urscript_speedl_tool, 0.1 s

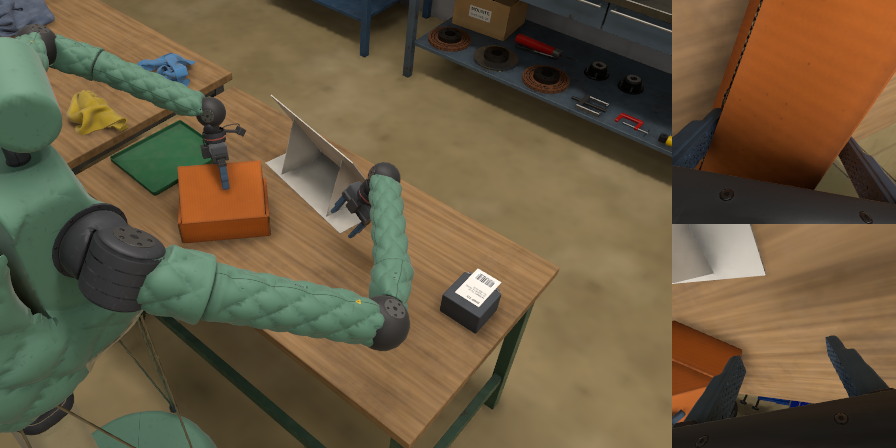R 34 1355 1344, -50 86 6, 56 38 -74, 80. L -336 1335 1504, 9 93 -35, 33 -36 -87, 110. Base. Camera 2251, 1 71 70, 100 -1 0

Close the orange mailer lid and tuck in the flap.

speedl(in_tool([0.000, 0.000, 0.000, 0.00, 0.00, 0.00]), a=5) # right
rq_move(70) # right
speedl(in_tool([0.001, -0.006, 0.004, 0.00, 0.05, 0.03]), a=5) # left
rq_move(23) # left
set_base([0.000, 0.000, 0.00])
